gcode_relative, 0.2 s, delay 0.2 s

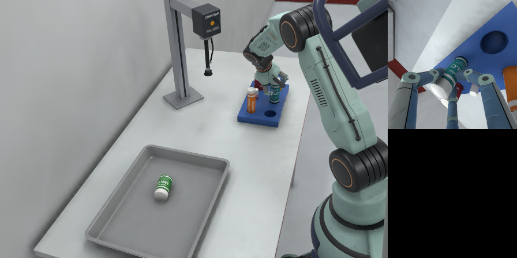R 210 -529 105, -25 -43 -87, 94 10 -32, 29, tips 0 -27 145, 13 8 143, -22 13 145. Camera 176 775 950, 22 -75 -63, -97 -21 -8

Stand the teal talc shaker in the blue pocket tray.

G91 G1 X0.2 Y1.1 Z-8.2 A0.0 B0.0 C0.0 S14.3
